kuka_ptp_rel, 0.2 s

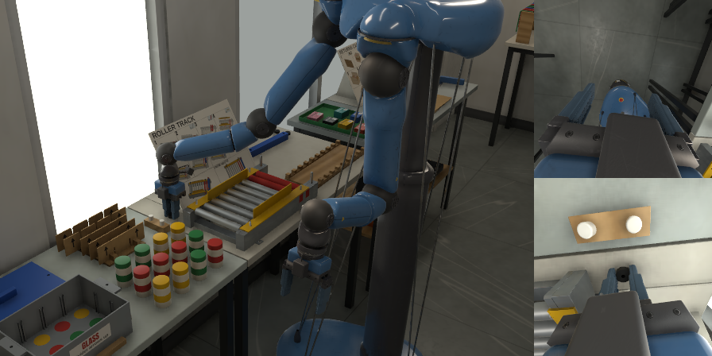R joints 6 29 50 1 -79 -54, 587 -266 17, 0 1 -100, 74 -68 -1, 23. L joints 40 -15 127 0 -103 -1, 302 402 147, 13 11 -99, 64 -77 0, 94. Torso joints 777. Base. Camera 623 1502 1081, -18 -87 -47, -98 19 2

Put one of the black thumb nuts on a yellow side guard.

R: PTP_REL {A1 0.00, A2 -0.78, A3 2.62, A4 0.00, A5 -1.83, A6 0.02}
R: GRIP(0.0)
